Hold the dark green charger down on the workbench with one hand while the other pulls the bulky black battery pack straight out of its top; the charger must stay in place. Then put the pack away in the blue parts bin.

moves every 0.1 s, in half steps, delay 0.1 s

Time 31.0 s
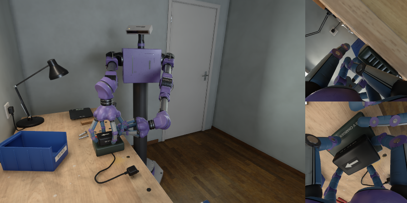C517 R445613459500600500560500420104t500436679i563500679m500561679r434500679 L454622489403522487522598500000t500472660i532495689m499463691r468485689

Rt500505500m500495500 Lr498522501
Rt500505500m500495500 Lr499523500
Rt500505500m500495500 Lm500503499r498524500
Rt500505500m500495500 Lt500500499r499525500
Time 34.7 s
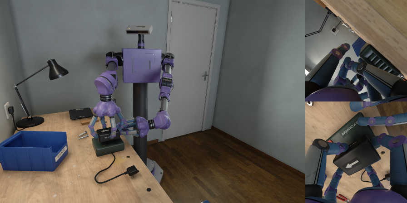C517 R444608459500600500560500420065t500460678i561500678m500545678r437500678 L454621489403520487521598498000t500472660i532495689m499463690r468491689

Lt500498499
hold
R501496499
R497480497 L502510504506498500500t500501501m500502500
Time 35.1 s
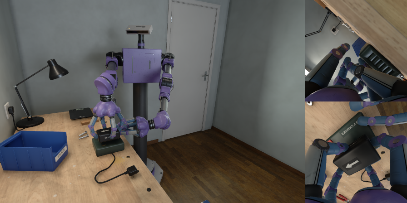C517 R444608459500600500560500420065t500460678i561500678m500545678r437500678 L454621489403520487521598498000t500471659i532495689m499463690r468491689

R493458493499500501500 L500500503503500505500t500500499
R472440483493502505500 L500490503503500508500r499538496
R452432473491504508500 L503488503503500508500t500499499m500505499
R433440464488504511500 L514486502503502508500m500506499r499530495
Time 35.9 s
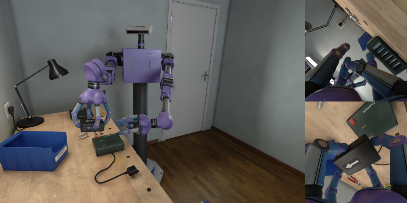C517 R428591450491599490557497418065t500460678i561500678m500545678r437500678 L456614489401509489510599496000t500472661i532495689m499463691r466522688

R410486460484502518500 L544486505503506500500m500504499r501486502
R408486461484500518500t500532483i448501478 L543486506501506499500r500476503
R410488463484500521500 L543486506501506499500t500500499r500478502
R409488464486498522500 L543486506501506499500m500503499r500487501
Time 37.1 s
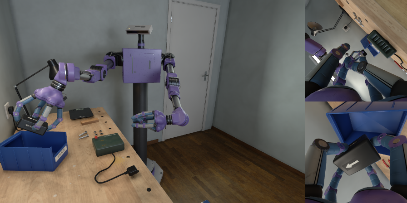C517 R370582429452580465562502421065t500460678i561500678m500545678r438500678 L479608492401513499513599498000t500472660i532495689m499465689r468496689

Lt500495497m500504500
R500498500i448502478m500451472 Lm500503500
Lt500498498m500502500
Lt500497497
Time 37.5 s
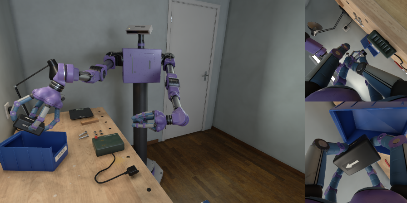C517 R368582428450579463562503422065t500460678i561500678m500545678r438500678 L479608492401513498513599498000t500474662i532495689m499466690r468496689

hold
Lt500499499
R501496501 Lt500499499
hold
Lt500496496
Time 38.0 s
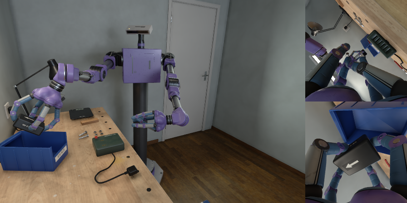C517 R368581428450579463562503422065t500460678i561500678m500545678r438501678 L479608492401513499513599498000t500474662i532495689m499465690r468496689

hold
Lt500496496
R501504501 Lt500496496
R503514503
R503524503500500497500
R501530501
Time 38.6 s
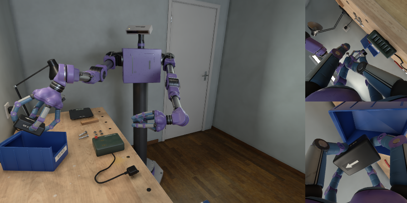C517 R368583428450579463562503422065t500460678i561500678m500545678r438501678 L479608492401513499513599498000t500473660i532495689m499465690r468496689

R500534500 Lm500502499
R500540500
R500544500i447503477r552498478
R500544500 Lm500501500
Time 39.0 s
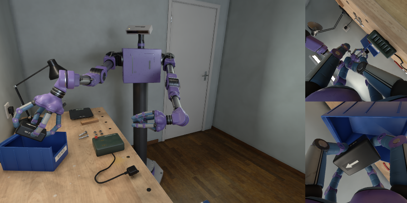C517 R368591428451579463562502422065t500460678i561500678m500545678r438501678 L479608492401513498513599498000t500472660i532495689m499465690r468496689

R501542501
R501540501
R500538500 Lm500501500
R501532499
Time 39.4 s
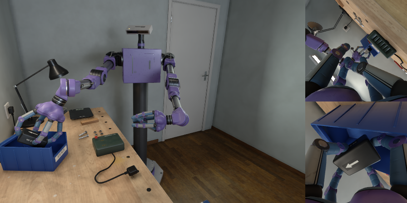C517 R368601428451579463562502422065t500460678i561501678m500545678r437500678 L479608492401513498513599498000t500472659i532495689m499463690r468496689

R501526499
R503522500
R501518501
R500512500 Lt500497497
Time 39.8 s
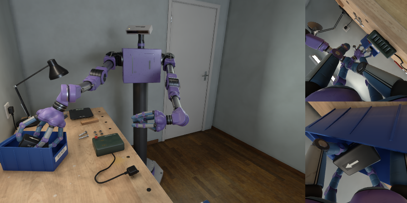C517 R368607428451579463562502422065t500460678i561501678m500545678r437500678 L479608492401513498513599498000t500471659i532495689m499463690r468496689

R500508500 Lt500499499
Lt500499500
hold
Lm500503500
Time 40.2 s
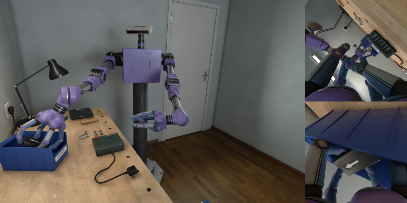C517 R368609428451579463562502422065t500460678i561501678m500545678r437500678 L479608492401513499513599498000t500472660i532495689m499463690r468496689

hold
R501500499t500519492i469501491m500470488r531500492 Lt500500499
Rt500502500i497500500m500497500r503500500 Lt500500499m500506499
Rt500498500i502500500m500502500r498500500 Lt500498498m500505499
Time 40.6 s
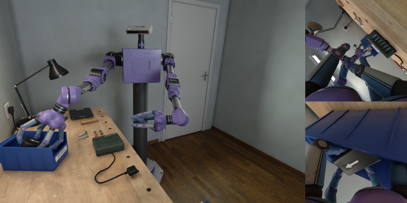C517 R368609428451579463562502422066t500460678i561501678m500545678r437500678 L479608492401513499513599498000t500472660i532495689m499462691r468496689

Rt500496500i503500500m500503500r496500500 Lt500499499
R499500499t500488500i505500500m499510499r494500500 Lt500496496
Rt500484500i504500500m500512499r495500500 Lt500499499m500504499
Rt500484500i502500500m500509500r500500501
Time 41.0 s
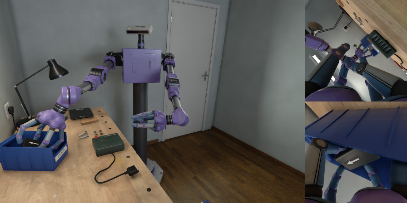C517 R369609428451579463562502422076t500454678i568500679m500550679r434500678 L479608492401513499513599498000t500472660i532495689m499463691r468496689

R500502500i498500500r505500500
Rt500497500i490500500m499503501r510500500 Lt500499499
Rt500506499i491500499m499493499r508500499
Rt500520495i474500494m499474492r524500494
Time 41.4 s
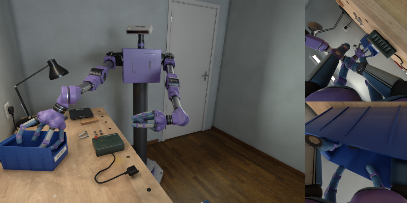C517 R368609428451579463562502422095t500441678i566500679m501556678r436500679 L479608492401513499513599498000t500473661i532495689m499464690r468496689

Rt500532490i459500486m500458483r540500486
Rt500494502i501500501m500510502r499500501 Lt500500499m500503499
hold
Lt500496496
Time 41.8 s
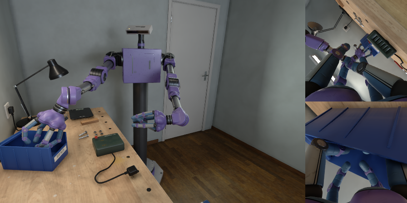C517 R368609428451579463562502422044t500464673i535500671m500527670r465500671 L479608492401513499513599498000t500473661i532495689m499464690r468496689

Lt500495495m500501500
Rt500496501r497500501 Lt500498498
R500496500
R500490500
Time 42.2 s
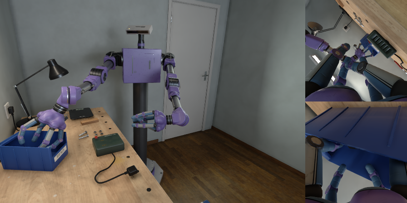C517 R368609428451579463562502422092t500444679i557500678m500555679r443500678 L479608492401513499513599498000t500472659i532495689m499463690r468496689

R499480499m500503501 Lt500498499m500503499
R499470499t500501500
R500460500
R501452501m499501500 Lt500501501m500501500
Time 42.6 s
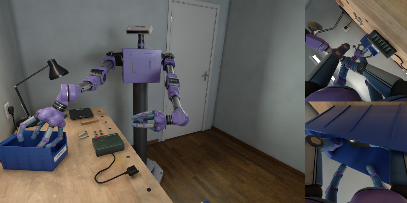C517 R368605428451579463562502422096t500442679i557500678m501558679r443500679 L479608492401513499513599498000t500472660i532495689m499464690r468496689

R504446504m500500499 Lt500500499
R509444508m500499500
R518446513m500499500 Lt500499500
R525452520m500499500 Lt500497497m500503500
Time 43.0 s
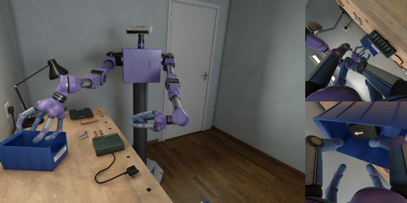C517 R369594429451579463562502422096t500442679i557500678m500558679r443500679 L479608492401513499513599498000t500472660i532495689m499463690r468496689

R531460525 Lt500496497
R537468528 Lt500498499m500504499
R537476528 Lm500505499
R533484524
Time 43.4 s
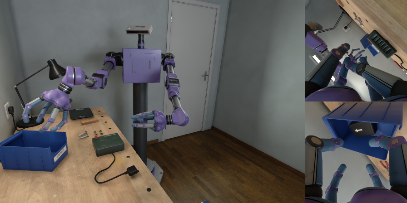C517 R376585434452579463562501422095t500442679i557500678m500557679r443500679 L479608492401513499513599498000t500471660i532495689m499462691r468496689

R525490520 Lt500499499m500505499
R521494516 Lt500500499
R513498509
Lm500504499
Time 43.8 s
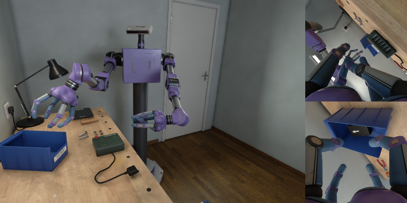C517 R382582438451579463562501422095t500442679i557500678m500557679r443500679 L479608492401513499513599498000t500472660i532495689m499463691r468496689

Lt500500499
Lm500503499
hold
Lm500502499
Lt500499499
hold
Lm500498500
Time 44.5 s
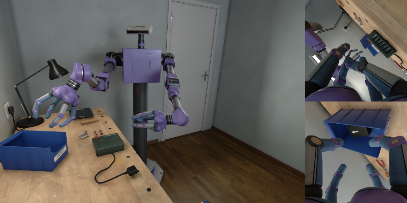C517 R383582439451579463562502422095t500442679i557500678m500557679r443500679 L479608492401513499513599498000t500473660i532495689m499465689r468496689

Lt500498499m500498501
Lm500498501
Lt500498499
Lt500497498m500502500
Lt500499499m500503500
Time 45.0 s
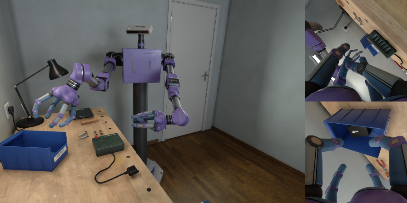C517 R383582439451579463562502422095t500442679i557500678m500557679r443500679 L479608492401513499513599498000t500471659i532495689m499461691r468496689

Lt500499499m500504499
Lm500506499
Lt500499499m500507499
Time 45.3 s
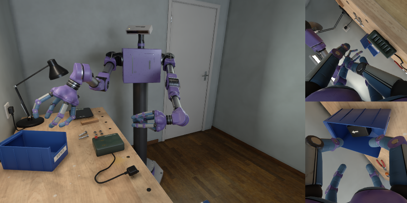C517 R383582439451579463562502422095t500442679i557500678m500557679r443500679 L479608492401513499513599498000t500471659i532495689m499462691r468496689

Lm500504499
Lm500506499
Lt500499499m500504499
Lm500505499
hold
Lm500504499
hold
Lt500500499
hold
Lt500499499m500503499
Lt500498498
hold
Lm500501500
Lt500504504
hold
hold
Lt500499500m500502499
Lt500499499m500502499
Lt500495496m500502500
Lm500500501
Lt500498499
Lt500497497m500504499
Lt500499499m500504499
hold
Lm500504499
Lt500497497
Lm500504499
hold
hold
hold
Lt500498498
Lm500503499
Lt500499498
Lt500499499m500502499
hold
Lt500497498m500499500
Lt500496497
Lt500498499m500503500
Lt500498498
hold
Lt500499499m500502500
Lt500498498m500503500
Lm500504499
Lm500505499
Lm500504499
Lt500498498
hold
hold
Lt500499499
Lm500503499
Lt500499499
Lt500499499
Lt500500499m500501500
hold
hold
Lt500498499m500503499
hold
Lm500503500
Lm500502500
Lt500498498
Lm500505499
Lt500498498m500504499
Lt500499499
hold
Lt500499499m500503499
hold
Lt500500499
Lm500501500
hold
Lt500498499
Lm500502499
Lm500504499
Lm500503500
Lt500498499m500502500
Lm500503500
Lt500497497m500505499
Lm500504499
Lt500498498m500503499
Lm500504499
Lt500499498
Lm500503499
Lt500500499
Lt500500501
Lt500499499
Lt500499499
Lt500498498
Lt500500501
hold
Lt500499499m500502500
Lt500497497
Lt500497497
Lt500498498
Lm500504499
hold
Lt500499499
hold
hold
Lt500499499m500502500
hold
hold
Lt500499499m500504499
hold
Lt500499499
hold
hold
Lt500500499
Lm500502499
Lt500500501
Lt500498499
Lm500499500
Lt500498498m500499501
hold
Lm500502500
Lm500505499
hold
hold
Lt500499499m500504499
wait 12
Lt500499499m500502499
hold
hold
hold
hold
Lm500506499
hold
Lm500502500
done
